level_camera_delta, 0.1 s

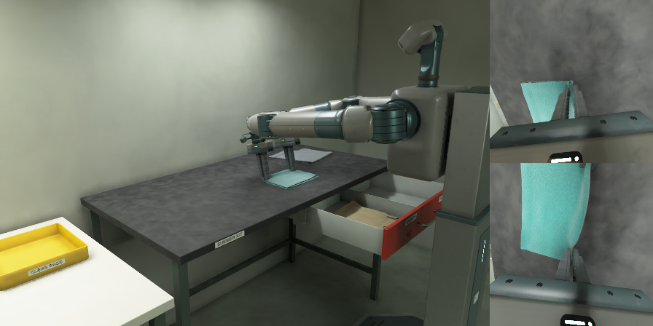R 225 553 1860, 17 97 -18, -68 24 69, 7. L 87 554 1732, 17 97 -17, -68 24 69, 10. Base. Camera 1432, 0 27 96, 100 2 0

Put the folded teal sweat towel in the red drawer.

R502491498501500502499 L502492498501500502495 B500500500
